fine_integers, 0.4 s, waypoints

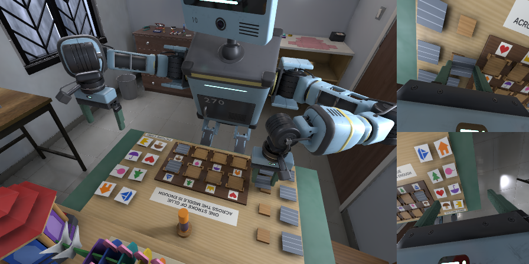R 485 -331 1047, 0 0 -100, 0 -100 0, 110. L 448 199 911, 1 0 -100, 7 -100 0, 49. Base. Camera 880 101 1434, -74 -22 -64, -30 95 2
48532,-33080,104733,-31408,0,-18,11000,44769,19911,91133,-31384,-1105,-123,4929,0,0,0

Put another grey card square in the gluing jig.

48577,-33129,104720,-31403,-3,-12,11000,45706,5417,91272,-31414,-444,-30,4729,-19,-12,0
